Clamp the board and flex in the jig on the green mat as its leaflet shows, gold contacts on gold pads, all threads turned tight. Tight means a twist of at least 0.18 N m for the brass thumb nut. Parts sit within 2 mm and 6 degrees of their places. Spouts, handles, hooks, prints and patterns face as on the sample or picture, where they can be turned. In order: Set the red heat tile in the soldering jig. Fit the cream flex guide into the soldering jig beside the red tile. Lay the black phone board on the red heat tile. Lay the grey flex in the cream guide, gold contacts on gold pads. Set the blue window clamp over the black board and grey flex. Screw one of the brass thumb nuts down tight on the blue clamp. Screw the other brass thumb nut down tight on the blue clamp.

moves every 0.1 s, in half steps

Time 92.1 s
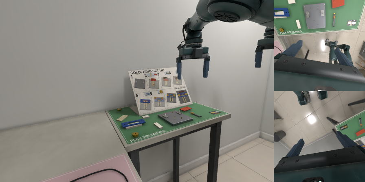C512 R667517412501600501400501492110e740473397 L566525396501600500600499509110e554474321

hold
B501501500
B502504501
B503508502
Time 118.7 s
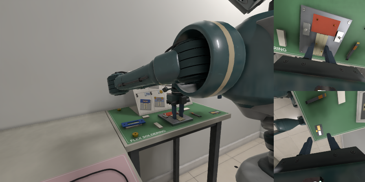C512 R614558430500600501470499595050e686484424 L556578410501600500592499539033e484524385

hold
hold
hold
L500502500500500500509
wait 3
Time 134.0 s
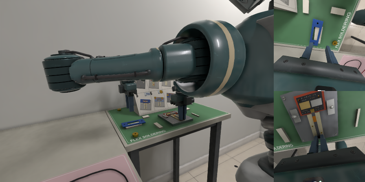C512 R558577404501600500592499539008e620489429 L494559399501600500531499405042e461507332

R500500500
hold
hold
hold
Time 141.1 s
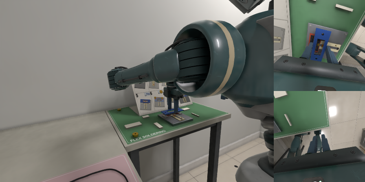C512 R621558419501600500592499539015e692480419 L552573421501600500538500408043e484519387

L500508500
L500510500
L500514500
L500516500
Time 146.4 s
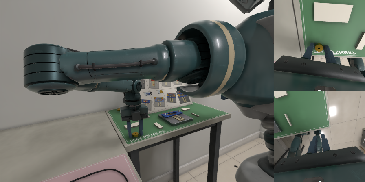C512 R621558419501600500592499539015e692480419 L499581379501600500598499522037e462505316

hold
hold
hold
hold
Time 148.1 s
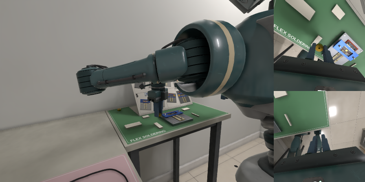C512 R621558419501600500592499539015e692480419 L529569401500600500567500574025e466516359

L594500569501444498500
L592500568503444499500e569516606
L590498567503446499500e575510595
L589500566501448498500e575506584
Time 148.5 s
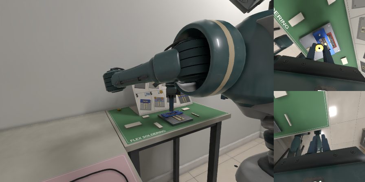C512 R621558419501600500592499539015e692479419 L551569417501600499527500596025e481520383

L578502560501452498500e573506568
L557508542500466500500
L532514524502480501500
L513512510
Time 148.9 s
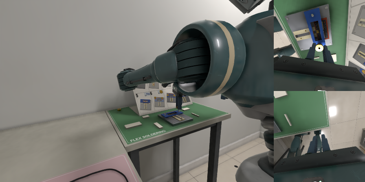C512 R621558419501600500592499539015e692480419 L562571425500600499504501600025e493522394

L503504502501498498500
hold
hold
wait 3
L497504501
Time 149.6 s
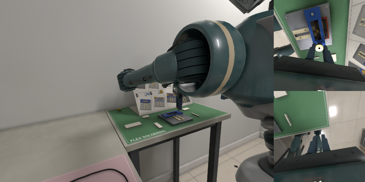C512 R621558419501600500592499539015e692480419 L562571425501600500504500600025e493523394

L497508501
L500512500
L500512500500508500500
L500510500500548500500
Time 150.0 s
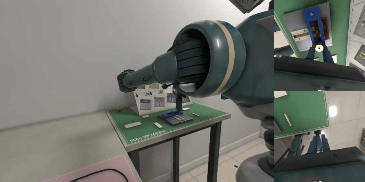C512 R621558419501600500592499539015e692480419 L562574425501600500507500600025e493524393

L500504500500590500500
L499500502500610500500
L499500502500614500500e498482503
L499500502500616500500
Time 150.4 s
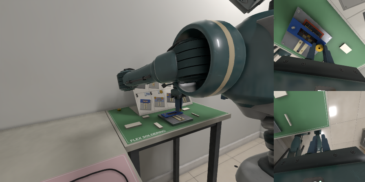C512 R621558419501600500592499539015e692480419 L562574425501600500574499568025e493521394

L500500500500614500500
L500500500500612500500
L500500500500614500500e496482502
L500500500500614500500
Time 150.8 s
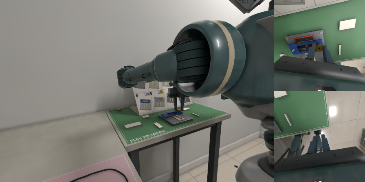C512 R621558419501600500592499539015e692480419 L562574425501600500599499488025e493518394

L500500500500612500500
R500500500 L500500500500614500500
L500500500500614500500e499486502
L500500500500614500500
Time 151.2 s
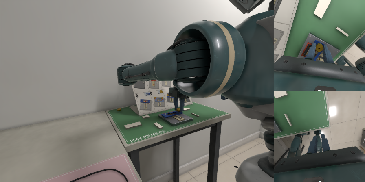C512 R621558419501600500592499539015e692480419 L562574425501600500556500417025e493516395

L500500500500614500500
L500500500500614500500
L500500500500616500500e497486501
L500500500498614499500
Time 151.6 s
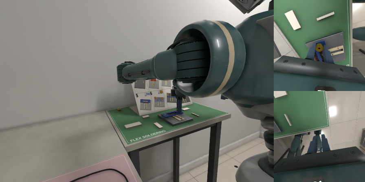C512 R621558419501600500592499539015e692480419 L562574425501600500473500404025e493514395

L498500499498612499500
L498500499500614500500
L498500499500616500500e502490501
L498500499498616499500
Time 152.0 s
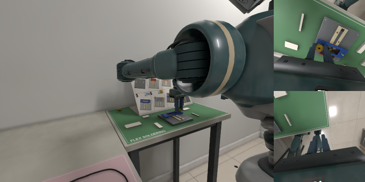C512 R621558419501600500592499539015e692479419 L562574425501600500409501458025e493512395

L499500502500612500500
L499500502500614500500
L499500502500614500500e499486502
L499500502500616500500
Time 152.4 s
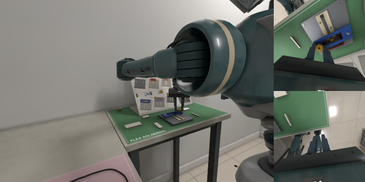C512 R621558419501600500592499539015e692480419 L562574425501600500409501541025e493510395

L499500502500606500500
L499500502500566500500
hold
hold
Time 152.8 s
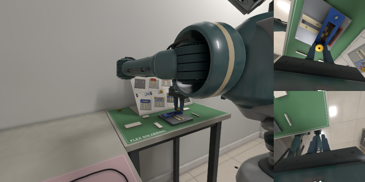C512 R621558419501600500592499539015e692480419 L562574425501600500441501581025e493510395

L499500502500500500500
hold
L499500502500492500510
L500500500500450500508
L500500500500406500500
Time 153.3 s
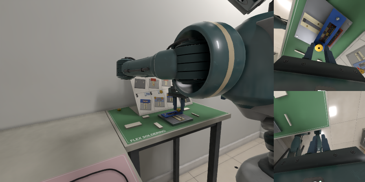C512 R621558419501600500592499539015e692480419 L562574425501600500429501571033e492510395

L501500498500388500500e500502500
L501500498499386502500
L500498500499384502500
L500500500500382500500
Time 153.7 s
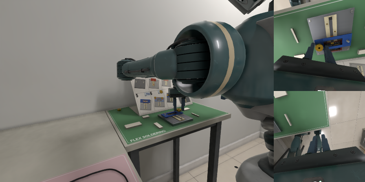C512 R621558419501600500592499539015e692480419 L562574425501600500400501503033e493511395

L500500500500382500500
L500500500500382500500e498502499
L500500500500384500500
L500500500500384500500
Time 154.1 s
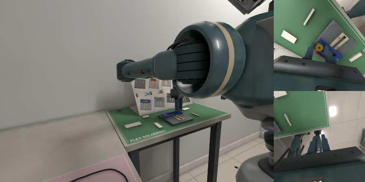C512 R621558419501600500592499539015e692480419 L562574425501600500443500418033e492513395

L500500500500384500500
L500500500500382500500
L500500500500382500500
L500502500499384502500e504508500
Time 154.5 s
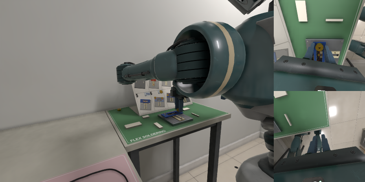C512 R621558419501600500592499539015e692480419 L562574425501600500528500404033e492516395

L500500500500384500500
L500500500500384500500
L500502500500384500500e500506500
L502500501500384500500
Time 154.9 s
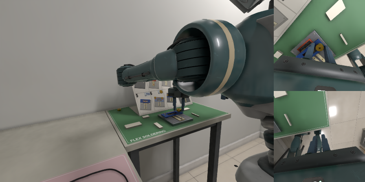C512 R621558419501600500592499539015e692480419 L562574425501600500591499459033e493517394

L500498500500382500500
L500500500500382500500
L500502500500382500500
L500500500500384500500
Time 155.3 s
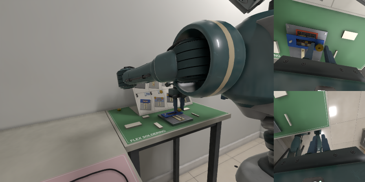C512 R621558419501600500592499539015e692480419 L562574425501600500589499545033e493520394

L500500500500384500500e501510498
L500500500500382500500
L500500500500384500500
L501500498500392500500
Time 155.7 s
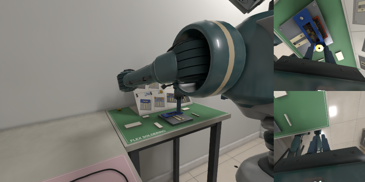C512 R621558419501600500592499539015e692480419 L562574425501600500522500597033e493524393

L500500500500432500500
L500500500
L500500500500496500500
hold
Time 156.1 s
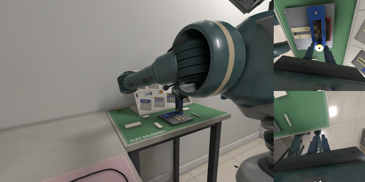C512 R621558419501600500592499539015e692480419 L562574425501600500492500600033e493525393

L500500500
L500500500500510500489
L500500500500550500500e498484503
L500500500500592500500
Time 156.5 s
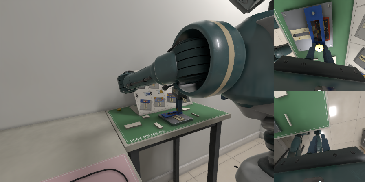C512 R621558419501600500592499539015e692480419 L562574425501600500508500600025e493524393

L500498500500614500500
L500498500500618500500
L500498500500618500496
L500498500500616500500e498480503
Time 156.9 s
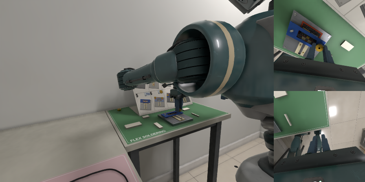C512 R621558419501600500592499539015e692480419 L562574425501600500574499567025e493521394

L500498500500616500500
L500498500500616500500
L500498500500620500500
L500498500500618500500e501486503
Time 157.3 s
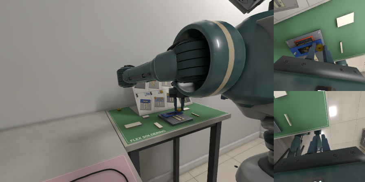C512 R621558419501600500592499539015e692480419 L562574425501600500596499474025e493518394

L498498499500616500500
L498498499500618500500
L498498499500618500500e499486502
L498498499500618500500
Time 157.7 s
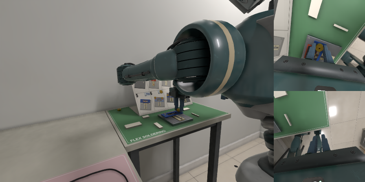C512 R621558419501600500592499539015e692480419 L562575425501600500541500409025e493515395

L498498499500616500500
L498498499500616500500
L500498500500618500500e499484502
L500498500500616500500
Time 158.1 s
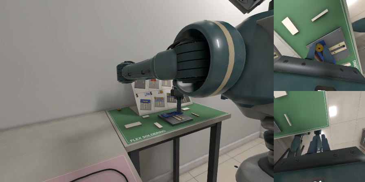C512 R621558419501600500592499539015e692480419 L562575425501600500465501406025e493513395

L499498502500616500500
L499498502500616500500
L499498502500618500500
L499498502500618500500e499484502
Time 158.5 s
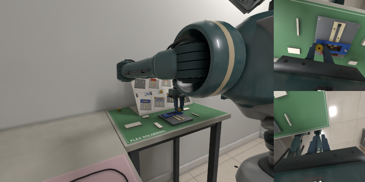C512 R621558419501600500592499539015e692480419 L562575425501600500402501478025e492512395

Re500496500 L499498502500616500500
L499498502500616500500
L500498500500616500500
L500498500500612500500
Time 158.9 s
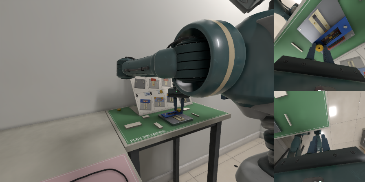C512 R621558419501600500592499539015e692479419 L562575425501600500421501561025e493509395

L500498500500568500500
L500498500500524500500
hold
hold
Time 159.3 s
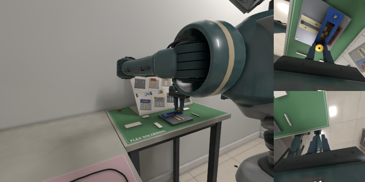C512 R621558419501600500592499539015e692479419 L562575425501600500444501583025e493509395

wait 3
L500496500
hold
hold
L500496500500450500510
L500496500500400500508
L500498500500384500500
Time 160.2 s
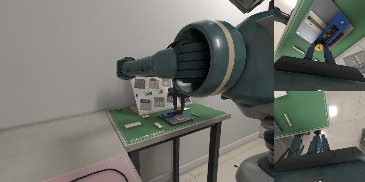C512 R621558419501600500592499539015e692479419 L562574425501600500418501557034e493510395

L500502500499382502500e502504501
L500500500499382502500
L500500500500382500500
L501502498500382500500
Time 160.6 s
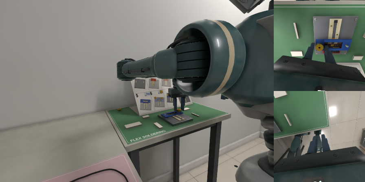C512 R621558419501600500592499539015e692479419 L562574425501600500401501484033e493512395

L500500500500382500500e498502499
L500500500500382500500
L500500500499384502500
L500500500499382502500
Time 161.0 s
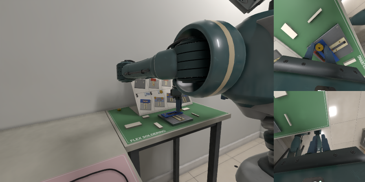C512 R621558419501600500592499539015e692479419 L562574425501600500460500408033e493513395

L500500500500382500500
L500500500500384500500e497504498
L500500500500382500500
L500500500500384500500
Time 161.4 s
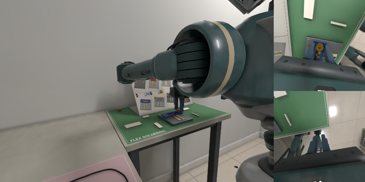C512 R621558419501600500592499539015e692480419 L562574425501600500546499411033e493515395

L500500500500382500500
L500500500500382500500
L501500498500382500500
L500500500500382500500e501508498
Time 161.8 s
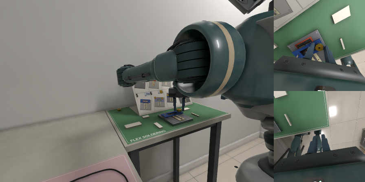C512 R621558419501600500592499539015e692480419 L562574425501600500598499480033e493518394

L500500500500382500500
L500502500500384500500
L500500500500382500500
L500500500500382500500e501510498
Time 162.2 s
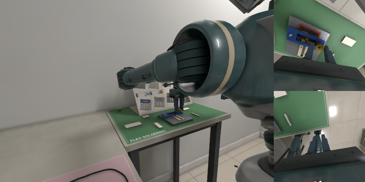C512 R621558419501600500592499539015e692479419 L562574425501600500577499563033e493521394

L500500500500384500500
L500500500500382500500
L500500500500390500500
L500500500500432500500
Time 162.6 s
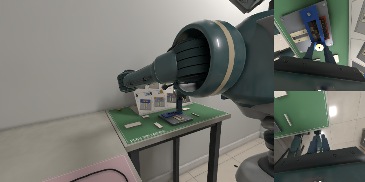C512 R621558419501600500592499539015e692479419 L562574425501600500502500600033e493524393

hold
L500500500500496500500
hold
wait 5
L500502500
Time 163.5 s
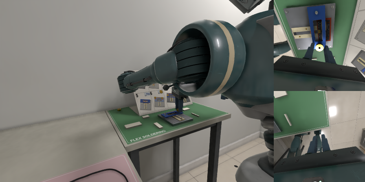C512 R621558419501600500592499539015e692479419 L562574425501600500492500600033e494525393

hold
hold
hold
L500500500500550500489e498486503
L499500502500598500500
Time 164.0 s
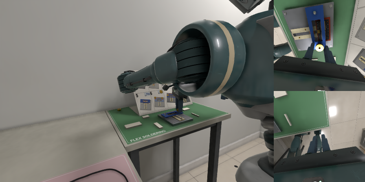C512 R621558419501600500592499539015e692479419 L562575425501600500506500600029e493524393

L499498502500616500500
L500498500500616500500
L500498500500616500500e496480502
L500498500500618500496
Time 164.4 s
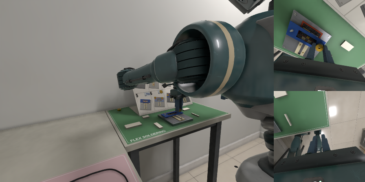C512 R621558419501600500592499539015e692479419 L562575425501600500581499559025e493520394

L500498500500616500500
L500498500500618500500
L500498500500616500500
L500498500500618500500e502484504
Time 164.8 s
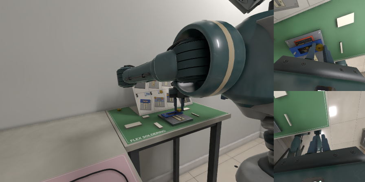C512 R621558419501600500592499539015e692479419 L562575425501600500597499475025e493518394

L500498500500618500500
L500498500500618500500
L500498500500618500500e501486503
L500498500500618500500
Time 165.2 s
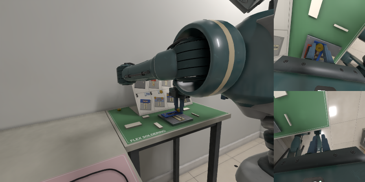C512 R621558419501600500592499539015e692479419 L562575425501600500541500409025e493515395

L500498500500616500500
L500498500500616500500
L500498500500616500500e501486503
L500498500500616500500
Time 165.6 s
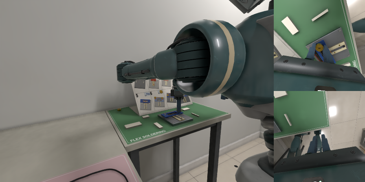C512 R621558419501600500592499539015e692479419 L562575425501600500456500410025e493513395

L500498500500616500500
L500498500500616500500
L499498502500618500500e499484502
L499498502500620500500
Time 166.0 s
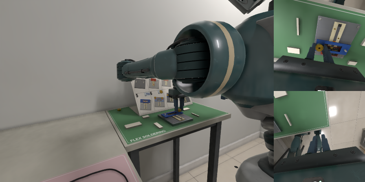C512 R621558419501600500592499539015e692480419 L562575425501600500403501477025e493511395

L499498502500618500500
L500498500500616500500
L500498500500618500500e502492501
L500498500500610500500
